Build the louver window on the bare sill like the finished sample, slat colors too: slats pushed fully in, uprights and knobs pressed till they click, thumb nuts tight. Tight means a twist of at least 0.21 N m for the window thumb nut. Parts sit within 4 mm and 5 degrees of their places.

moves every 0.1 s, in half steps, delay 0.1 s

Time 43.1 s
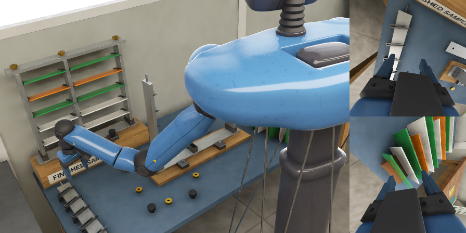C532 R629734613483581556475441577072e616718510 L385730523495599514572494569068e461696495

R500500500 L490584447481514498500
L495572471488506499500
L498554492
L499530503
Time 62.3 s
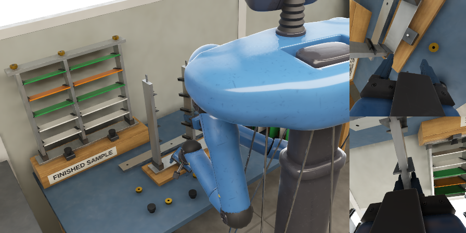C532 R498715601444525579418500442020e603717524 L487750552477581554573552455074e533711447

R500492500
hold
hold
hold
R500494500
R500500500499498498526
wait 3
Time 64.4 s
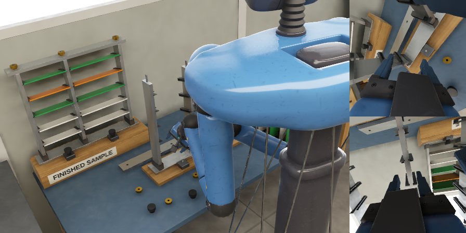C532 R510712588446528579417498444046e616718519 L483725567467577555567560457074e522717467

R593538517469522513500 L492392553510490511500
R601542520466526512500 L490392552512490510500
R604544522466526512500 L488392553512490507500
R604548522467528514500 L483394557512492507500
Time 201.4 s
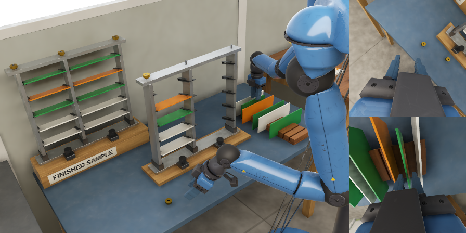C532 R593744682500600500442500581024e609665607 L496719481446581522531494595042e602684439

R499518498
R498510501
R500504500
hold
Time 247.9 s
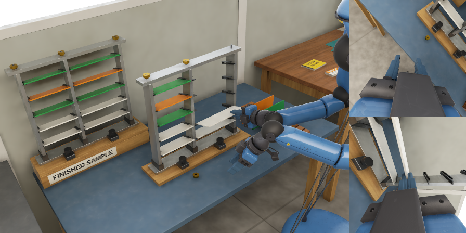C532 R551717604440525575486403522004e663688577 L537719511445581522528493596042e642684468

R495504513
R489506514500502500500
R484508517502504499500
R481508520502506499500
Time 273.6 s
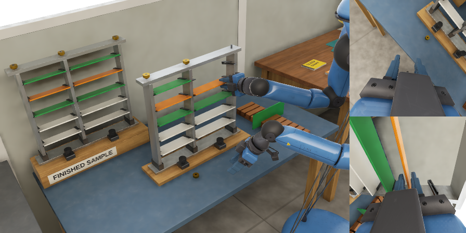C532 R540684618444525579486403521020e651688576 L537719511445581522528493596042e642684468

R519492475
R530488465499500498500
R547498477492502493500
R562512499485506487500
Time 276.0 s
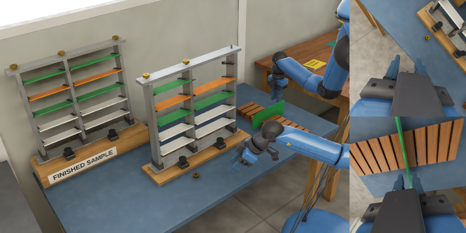C532 R616739663499600499442500582024e653687593 L537719511445581522528493596042e642684468

R500504500
hold
hold
R499506498
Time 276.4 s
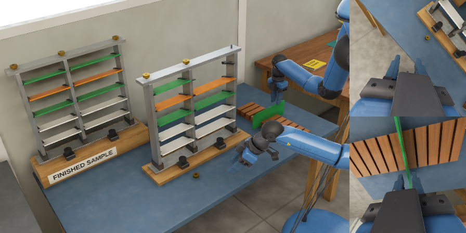C532 R616741663500600500442500582024e653687592 L537719511445581522528493596042e642684468

R499514498
R500522500
R500526500499500498500
R500524500
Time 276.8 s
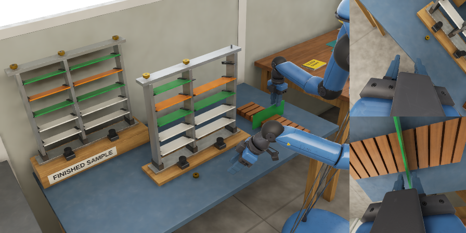C532 R616745663500600500442500582024e653687592 L537719511445581522528493596042e642684468

R500520500
R500512500
hold
R500500500
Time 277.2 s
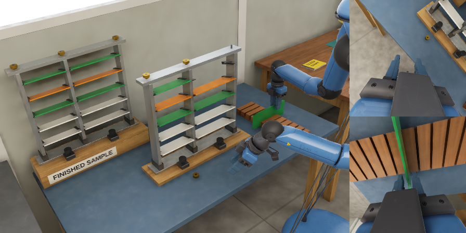C532 R616749663500600500442500582024e653687593 L537719511445581522528493596042e642684468

R500500500500500500476
hold
hold
hold
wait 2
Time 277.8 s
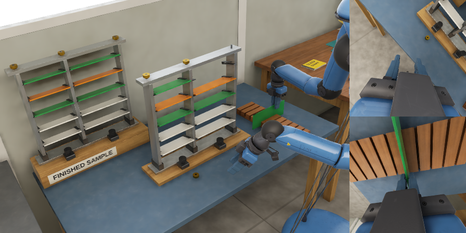C532 R616749663500600500442501582005e653687593 L537719511445581522528493596042e642684468

hold
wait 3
R500488500
R500474500
R500454500
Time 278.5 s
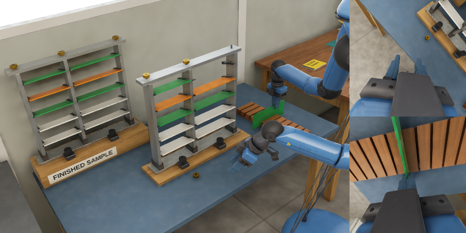C532 R616748663500600500442500582004e653687592 L537719511445581522528493596042e642684468

R498436496503500501500
R488430484507500501500
R476432469512500501500
R465430451517500503500
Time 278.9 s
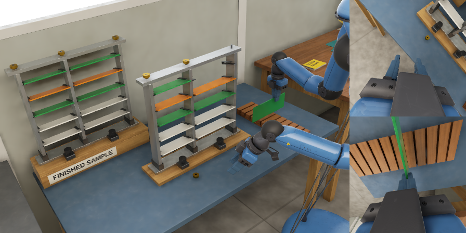C532 R615736662500600503442498582004e653687591 L537719511445581522528493596042e642684468

R454426433521498503500
R449428427525498501500
R448430425527498500500
R446432426529496504500
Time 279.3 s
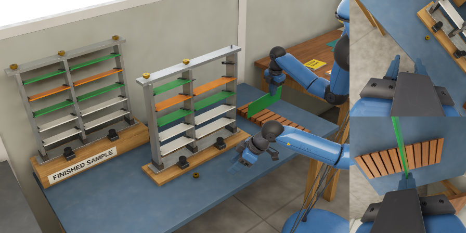C532 R605720649499598520442484580004e657688581 L537719511445581522528493596042e642684468

R442432428530496507500
R441432429533496513500
R437428431534494519500
R435426432533492526500
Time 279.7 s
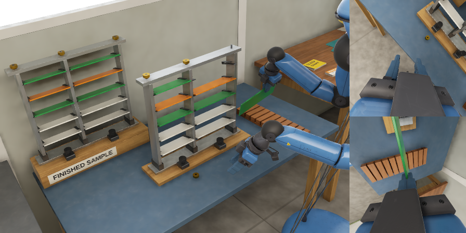C532 R593704632494590543441462571004e661688577 L537719511445581522528493596042e642684468

R433424432531490532500
R434420434528490535500
R434416434527490538500
R435412436526488539500
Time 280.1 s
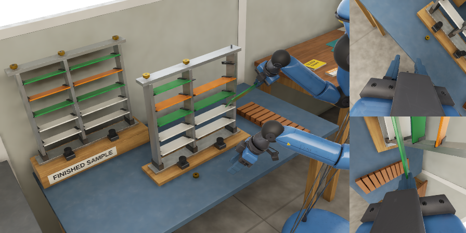C532 R579687617472573562449434555004e662688577 L537719511445581522528493596042e642684468

R435410436527488540500
R439412439528492540500
R444418445527494538500
R451434459524494531500
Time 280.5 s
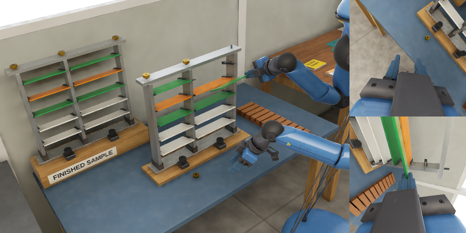C532 R565667603449547572469412536004e657688576 L537719511445581522528493596042e642684468

R457454476519496524500
R466480503512498514500
R473502522504498505500
R484508521
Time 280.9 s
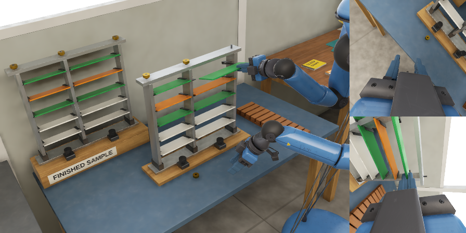C532 R555657598440526576485404522004e652688574 L537719511445581522528493596042e642684468

R494504510
R499500503
hold
hold
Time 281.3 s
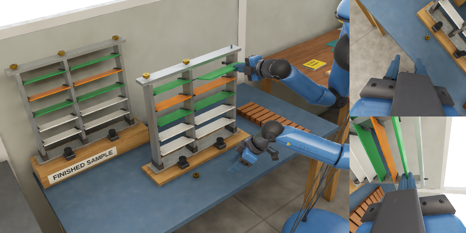C532 R553658601440526576485403521004e652688574 L537719511445581522528493596042e642684468

hold
R499500503
R497500504499500503500
R495502507
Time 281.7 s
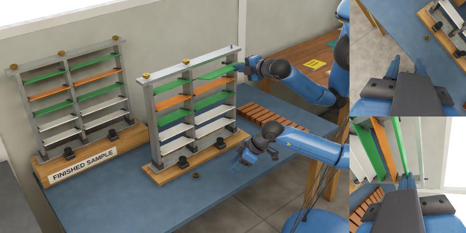C532 R552658601440526576485403522004e652688574 L537719511445581522528493596042e642684468

R494504510
R494504510
R494502510
R497502513
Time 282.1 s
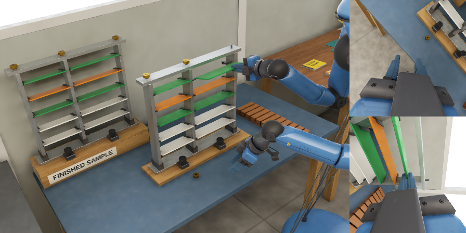C532 R551659603440526575486403522004e652688574 L537719511445581522528493596042e642684468

R497504513
R495506513
R489506514502502499500
R484508517502504499500
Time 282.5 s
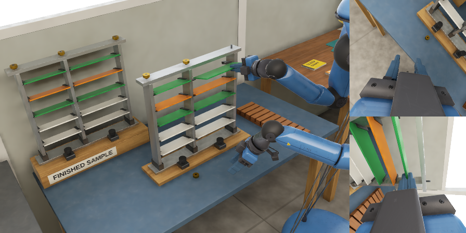C532 R550661606440526575486403522004e652688575 L537719511445581522528493596042e642684468

R480508519502506499500
R478508524502506499500
R477508527
R479508526500502500500
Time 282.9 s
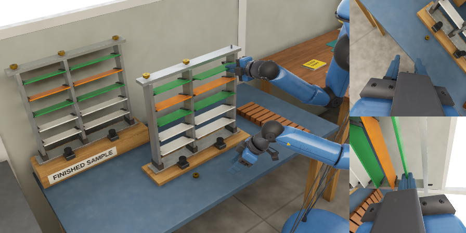C532 R546662610443526578485403521004e648687575 L537719511445581522528493596042e642684468

R483506524
R486506520
R487504515
R491502513
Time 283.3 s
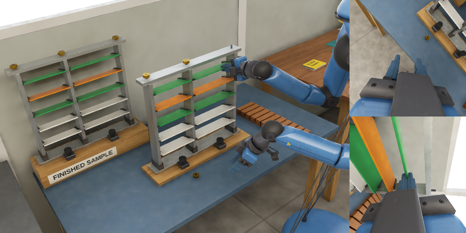C532 R541664616444526579485403521004e645687575 L537719511445581522528493596042e642684468

R494502510
R496500506
R497500504
hold
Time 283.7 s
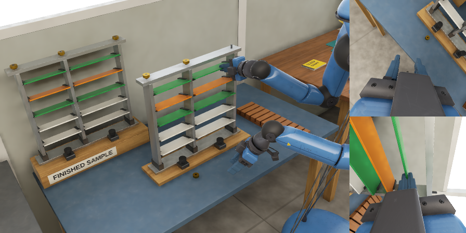C532 R540665618444526579485403521004e644687576 L537719510445581522528493596042e642684468

hold
R499500503500500500500
hold
hold
hold
R499500503500500500516
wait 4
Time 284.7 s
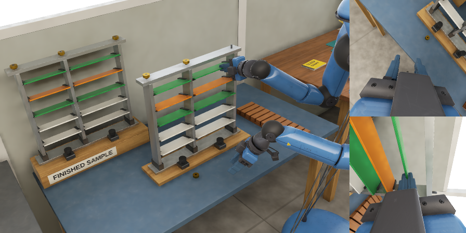C532 R540665618444526579485403522004e643687576 L537719511445581522528493596042e642684468

hold
R503500496 L497502504
R508496489 L493506508499502498500
R514494480 L483514520498504496500
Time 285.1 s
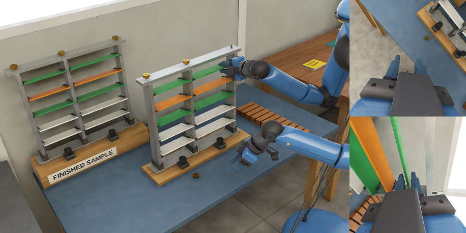C532 R540665618444526579485403522020e643687576 L537720511445581522528493596042e642684468

R523492469 L469526537496506495500
R531498467496500500500 L458538554495510494508
R537518480485498501500 L449548568493512490500
R546546493475498499500 L442554577492514488500
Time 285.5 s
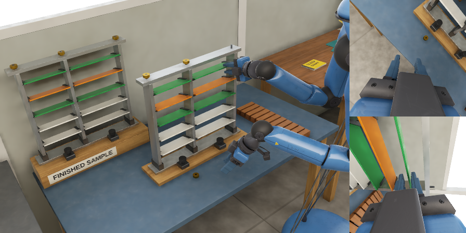C532 R544664613444526579485404522020e647687575 L532724517449583522531494595042e631687471

R555572504464498500500 L438554582492514488500
R562586512457498499500 L439554581492514488500
R565594519456498497500 L440554583492514488500
R567598518456500497500 L443554579490512489500
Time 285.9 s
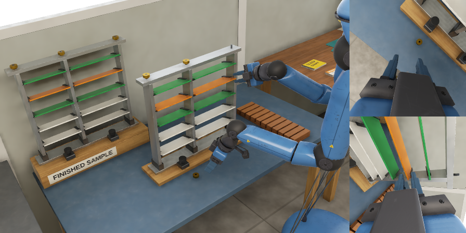C532 R555676612443543570485411542020e661688577 L518736534458588521541497591050e609688483

R567598514454502496500 L448554572490512489500
R567596509455502495500 L458550559493512490500
R568596507456504497500 L470542539496508493500
R564588504461506497500 L484538521498504496500
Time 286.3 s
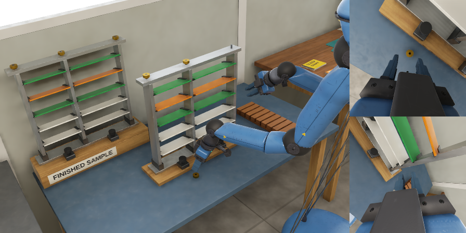C532 R572700616445568548483434573020e678687573 L505750553469593518550500587050e589682498

R555574502467504496500 L495540507
R541556502474502497500 L500538500
R528538502482502500500 L501524497
R515520499491502500500 L500510500
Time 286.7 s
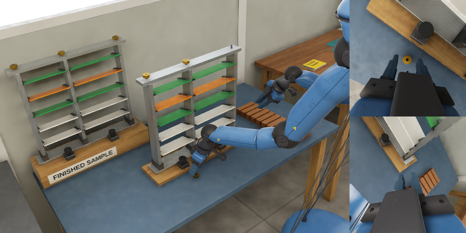C532 R584717616447579530484456588020e686684565 L503759556471594518552500586050e583679502

R506508499
hold
hold
hold
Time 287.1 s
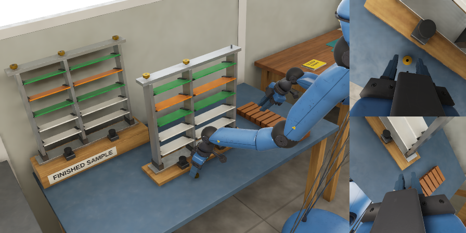C532 R586720616447580528485459590020e687684563 L503761556471594518552500586050e582679502

L500506500
L501516502
L501522502
L500524500500502500500
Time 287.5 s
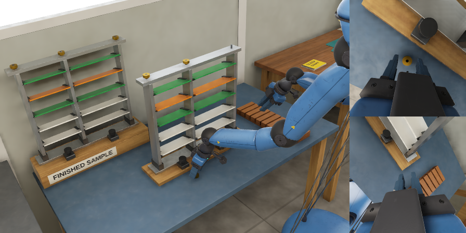C532 R586720616448580528485459590020e687684563 L503763556471594518552500586050e582678503

L502518499
L500508500
L500502500
hold
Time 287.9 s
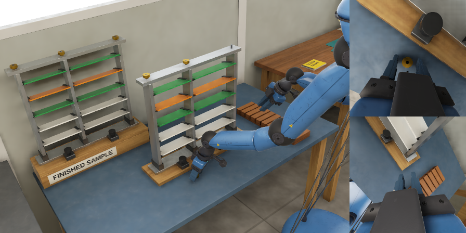C532 R586720616448580528485459590020e687684563 L503766556471594518552500585050e580677504

L502500499500500500460
L500500500500500500460
L500500500500500500460
L500498500500500500460
L500498500500500500467
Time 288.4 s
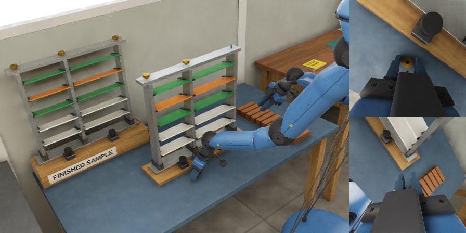C532 R586720616448580528485459590020e687684563 L503766556471594518552500585040e580677504

hold
hold
hold
L500490500
L502480499
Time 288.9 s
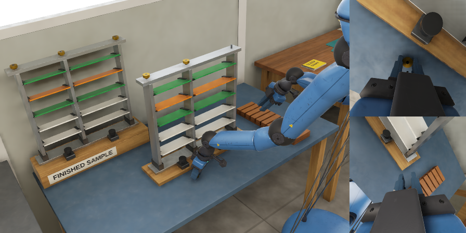C532 R586720616448580528485459590020e687684563 L503766556471594518552500585028e580677504

L504468505
L506460513500502500500
L516454532500508500500
L527450551500512500500
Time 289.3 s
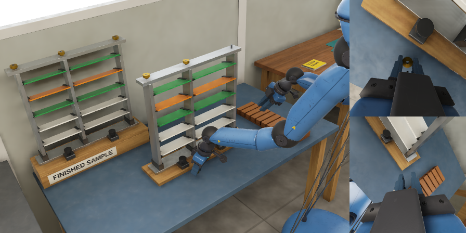C532 R586720616448580528485459590020e687684563 L504760557471594518553500585028e583679502

L533452557498514501500
L531456554499512498500
L522468540499508498500
L512482525500506500500
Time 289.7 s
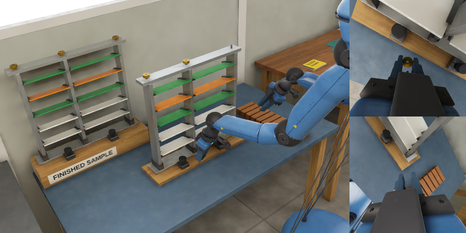C532 R586720616448580528485459590020e687684563 L511749569473594520561500580028e586679505

L505492511
hold
hold
hold
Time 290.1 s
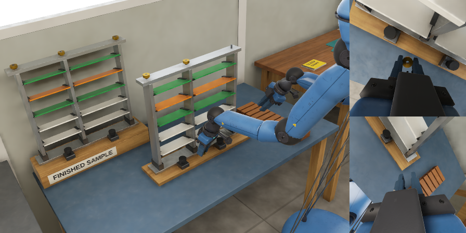C532 R586720616448580528485459590020e687684563 L512747572473594521563500578028e586679506

R500496500 L500496500
R500488500e499488498 L500488500e501490497
R500476500e499474498 L500476500e500474500
R500464500e499462498 L500464500e500464500
R502456499e498460501 L502454499e501460497
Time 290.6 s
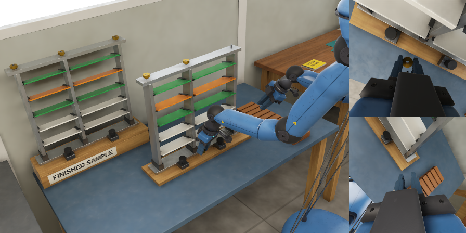C532 R586717616447580528485459590020e687681563 L512744572473594521563500578028e586676506

R502448499e498460501 L502448499e501460497
R500450500e498460501 L500450500e501460497
R500458500e498460501 L500458500e500460500
R500460500e500460500 L500460500e500460500
